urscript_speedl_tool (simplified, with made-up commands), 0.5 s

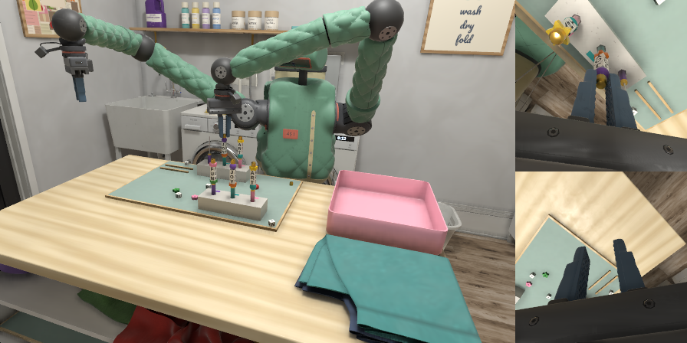R -552 173 1052, 0 100 0, -60 0 80, 28. L -106 294 1117, 0 100 0, -95 0 -31, 12. Camera 1322, 1 36 93, 100 -3 0

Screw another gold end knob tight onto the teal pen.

right: speedl(in_tool([0.000, 0.000, 0.000, 0.00, 0.00, 0.00]), a=5)
right: rq_move(190)
left: speedl(in_tool([0.000, 0.001, 0.001, 0.01, -0.01, 2.06]), a=5)
left: rq_move(234)
